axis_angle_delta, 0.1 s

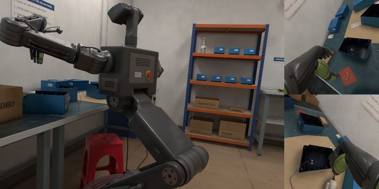R 478 -247 912, 7 10 -99, 64 76 12, 0, tips 21 44 80, 18 48 124, 6 43 75, -10 40 66, -22 39 60. L 458 257 960, 1 -1 -100, -91 42 -1, 75, tips 15 -1 125, 21 -92 125, 4 -92 126, -12 -93 122, -28 -94 108. Base. Camera -721 848 965, 60 -79 -12, -79 -61 7

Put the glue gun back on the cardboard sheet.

right position: -0.3 -0.4 0.0; rotation: 0.81 -0.58 -0.05 0.4; thumb: 0.0 0.1 0.0; index: 0.0 0.0 0.0; middle: 0.0 0.0 0.0; ring: 0.0 0.0 0.1; little: 0.0 0.0 0.0
left position: -0.3 -0.4 0.3; rotation: 0.78 -0.62 -0.06 0.4; gripper: 7.6; index: 0.0 -0.1 0.0; middle: 0.0 0.0 0.0; ring: 0.0 0.0 0.0; little: 0.0 0.0 0.0
base: 0.1 0.0 0.0
